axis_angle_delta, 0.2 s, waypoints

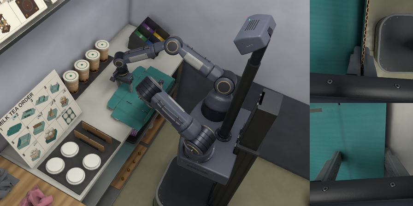R 604 -110 24, -18 1 -98, 98 -6 -18, 71. L 386 -79 15, -2 -25 -97, -100 7 0, 2. Base. Camera 6 1114 1564, 20 -60 -77, -91 -41 9

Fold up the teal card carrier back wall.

right position: -0.7 0.1 -0.2; rotation: -0.07 -1.00 -0.01 17.5; gripper: 7.0
left position: 0.3 -0.1 0.6; rotation: -0.08 -0.53 0.84 0.2; gripper: 0.0
base: 0.0 0.0 0.0
